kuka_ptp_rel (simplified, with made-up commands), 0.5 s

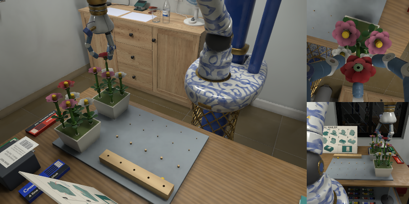R joints -4 39 -72 87 36 81 33, 407 -320 1068, -1 0 -100, -22 -97 1, 46, tips 0 -30 147, 27 16 146, -27 16 147. Torso joints 522. Base. Camera 968 263 1426, -67 -44 -60, -54 84 -1

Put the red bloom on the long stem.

PTP_REL {A1 0.03, A2 0.41, A3 0.48, A4 0.91, A5 0.41, A6 -1.13, A7 -0.26}
GRIP(42.6)
